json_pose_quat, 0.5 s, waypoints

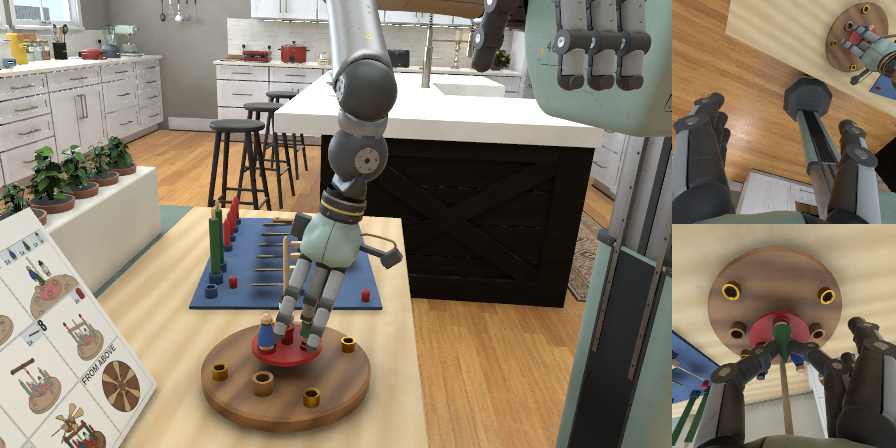R 522 24 120, 23 -3 -97, 46 88 8, 7, tips 0 -14 143, 23 78 145, 0 11 145, -23 77 145. L 418 301 478, 0 0 -100, 0 -100 0, 126, tips 0 76 145, 23 -74 147, 0 -74 147, -23 -74 147. Base. Camera 683 680 493, -26 -90 -34, -96 27 3
{"right": {"position": [0.522, 0.024, 0.120], "rotation": [0.118, 0.241, 0.963, 0.012], "gripper": 0.007, "thumb": [0.000, -0.014, 0.143], "index": [0.023, 0.078, 0.145], "middle": [0.000, 0.011, 0.145], "ring": [-0.023, 0.077, 0.145]}, "left": {"position": [0.418, 0.301, 0.478], "rotation": [0.001, 1.000, 0.000, -0.001], "gripper": 0.126, "thumb": [0.000, 0.076, 0.145], "index": [0.023, -0.074, 0.147], "middle": [0.000, -0.074, 0.147], "ring": [-0.023, -0.074, 0.147]}, "base": [0.000, 0.000, 0.000]}

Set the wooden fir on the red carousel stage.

{"right": {"position": [0.523, 0.025, 0.112], "rotation": [0.114, 0.242, 0.964, 0.010], "gripper": 0.000, "thumb": [0.000, 0.012, 0.130], "middle": [0.000, -0.026, 0.120], "ring": [-0.023, 0.078, 0.145]}, "left": {"position": [0.418, 0.300, 0.479]}, "base": [0.000, 0.000, 0.001]}
